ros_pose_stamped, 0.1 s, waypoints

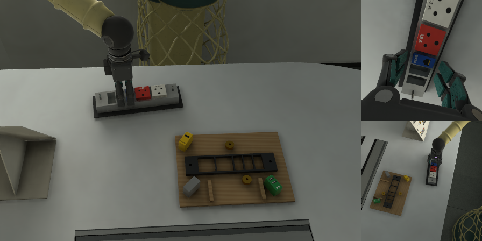R 612 -394 55, 1 -1 -100, 99 -13 1, 69. Base. Camera 1429 -488 969, -58 20 -79, 29 96 2
pose: {position: {x: 0.6120, y: -0.3945, z: 0.0554}, orientation: {x: 0.751, y: 0.660, z: 0.002, w: 0.006}}
gripper: {position: 0.0690}
base: {forward: 0.0000, left: 0.0000, turn_left: 0.000}

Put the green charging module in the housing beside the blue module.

pose: {position: {x: 0.6246, y: -0.3879, z: 0.0953}, orientation: {x: 0.751, y: 0.660, z: 0.002, w: 0.007}}
base: {forward: 0.0006, left: 0.0000, turn_left: 0.000}
